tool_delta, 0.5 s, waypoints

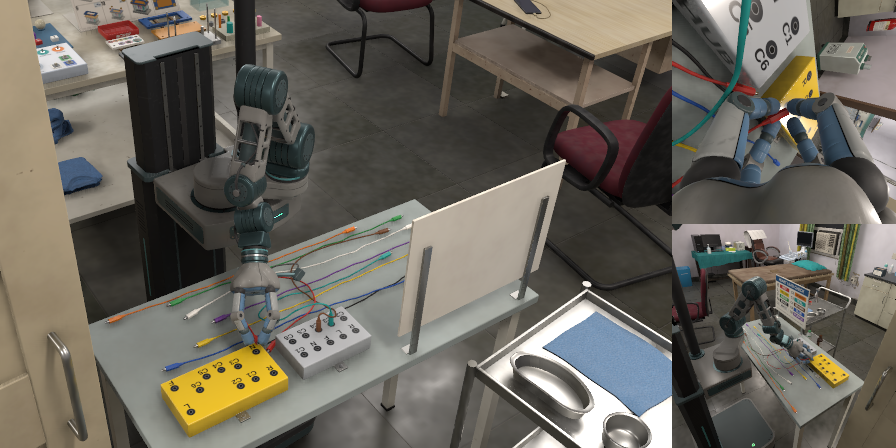R -114 1232 1237, 7 64 -76, -66 -54 -51, 20, tips 0 -20 158, 19 0 158, 0 19 158, -20 0 158. Base. Camera 1289, 3 60 80, 100 -5 0

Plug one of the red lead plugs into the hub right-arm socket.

R496496499500500500491t500499500i498500499m500489500r499500500 B500500500
